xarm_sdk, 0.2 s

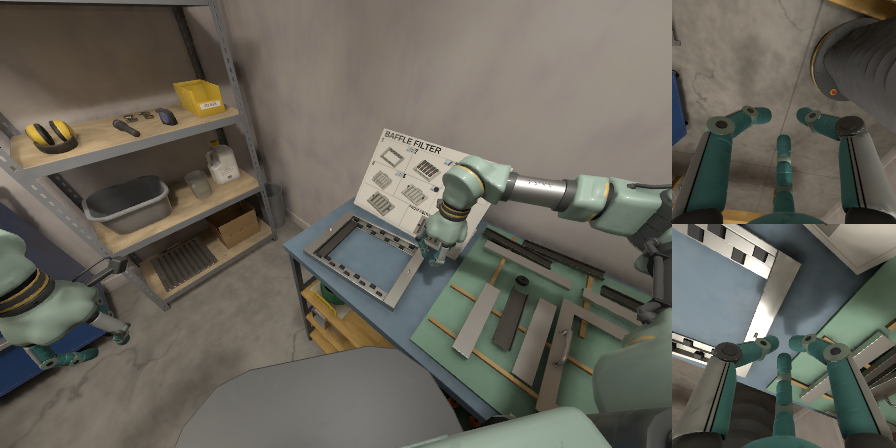R 434 -341 949, -3 3 -100, -78 -62 0, 14, tips 0 -15 146, 13 8 146, -13 8 146. L 331 361 1004, 1 0 -100, -17 -99 0, 34, tips 0 25 147, 22 -12 146, -21 -12 147. Base. Camera 107 -15 1429, 72 -13 -68, -18 -98 0
right.set_servo_cartesian([434.5, -341.1, 948.6, 179.9, 2.3, -51.5])
right.set_gripper_position(85)
right.move_thumb(0.0, -15.5, 146.3)
right.move_index(13.1, 7.7, 146.3)
right.move_middle(-12.5, 7.6, 146.1)
left.set_servo_cartesian([331.4, 361.2, 1004.4, 180.0, -0.3, -9.9])
left.set_gripper_position(203)
left.move_thumb(0.0, 25.2, 147.0)
left.move_index(21.7, -12.5, 146.4)
left.move_middle(-21.2, -12.5, 146.7)
base.move(0.0, 0.0, 0.0)

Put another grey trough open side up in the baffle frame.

right.set_servo_cartesian([383.4, -400.6, 948.5, 179.6, 3.4, -52.4])
right.set_gripper_position(86)
right.move_index(12.5, 8.0, 146.3)
right.move_middle(-12.7, 7.6, 146.1)
left.set_servo_cartesian([331.4, 361.0, 1004.5, 180.0, -0.3, -9.9])
left.set_gripper_position(202)
left.move_thumb(0.0, 25.4, 147.0)
left.move_index(21.5, -12.4, 147.0)
left.move_middle(-21.5, -12.5, 147.0)
base.move(-0.2, 0.0, 0.0)
